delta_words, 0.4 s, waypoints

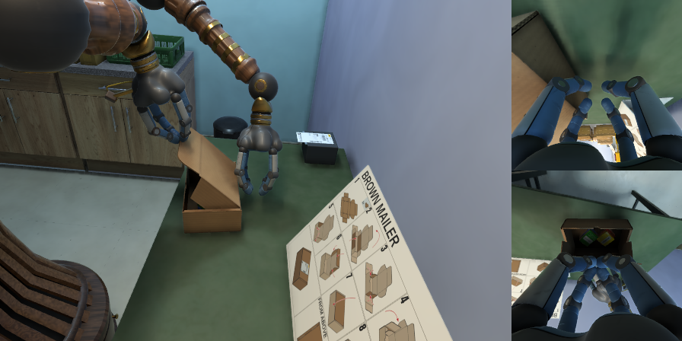R -170 421 777, 32 95 4, 58 -23 78, 6, tips 0 -13 177, 11 0 177, -1 12 177, -13 0 177. L 39 585 792, -1 90 -43, 77 28 57, 34, tips 0 26 179, 27 1 179, 0 -27 179, -27 0 179. Base. Camera 1453, 4 55 83, 100 -6 0

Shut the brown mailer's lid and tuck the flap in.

R left 2 down 1 tipaway 0 close 3t500500500i497500499m501497499r503500499 L right 0 close 1t500500500i500500500m500500500r499500500
